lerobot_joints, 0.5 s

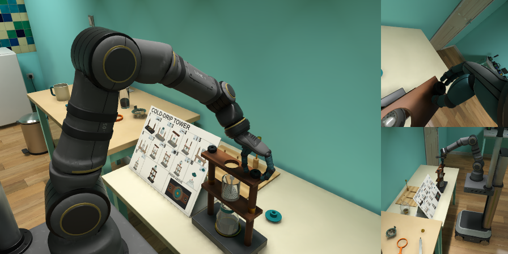R joints 15 13 15 110 -48 58 102, 468 -103 292, 0 0 -100, 25 -97 0, 35, tips 13 15 104, 18 63 105, 3 63 105. Torso joints 569. Base. Camera -42 -431 708, 59 68 -44, 75 -66 -1
{"j1.pos": 14.6, "j2.pos": 13.0, "j3.pos": 15.4, "j4.pos": 109.9, "j5.pos": -48.1, "j6.pos": 58.0, "j7.pos": 102.5, "grip.pos": 44, "thumb_x.pos": 12.7, "thumb_y.pos": 15.2, "thumb_z.pos": 104.4, "index_x.pos": 18.3, "index_y.pos": 63.1, "index_z.pos": 105.2, "middle_x.pos": 3.1, "middle_y.pos": 62.9, "middle_z.pos": 104.7, "t1.pos": 568.9, "forward.pos": 0.0, "left.pos": 0.0, "turn_left.pos": 0.0}

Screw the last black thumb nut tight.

{"j1.pos": 14.2, "j2.pos": 13.8, "j3.pos": 15.1, "j4.pos": 108.8, "j5.pos": -47.8, "j6.pos": 59.4, "j7.pos": 103.9, "grip.pos": 26, "thumb_x.pos": 12.7, "thumb_y.pos": 21.2, "thumb_z.pos": 104.4, "index_x.pos": 17.5, "index_y.pos": 54.1, "index_z.pos": 105.2, "middle_x.pos": 3.2, "middle_y.pos": 55.7, "middle_z.pos": 104.8, "t1.pos": 568.9, "forward.pos": 0.0, "left.pos": -0.1, "turn_left.pos": 0.0}
